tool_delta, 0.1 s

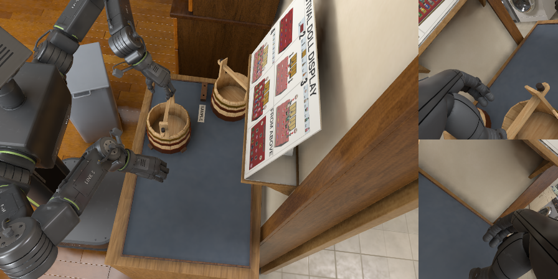R -107 946 383, 11 99 11, 99 -10 -9, 40, tips 13 13 105, 18 65 105, 4 65 106, -11 66 102, -23 67 92. L -101 887 624, 3 100 -1, -93 3 36, 40, tips 12 -13 104, 20 -66 105, 6 -66 105, -8 -33 55, -18 -33 50. Base. Camera 1183, 6 89 46, 100 -6 0

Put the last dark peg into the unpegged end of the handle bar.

R500500500500500500499t500500500i500500500m500500500r500500500l500500500 L434530493498500500499t500500500i500500500m500500500r500500500l500500500 B500500500
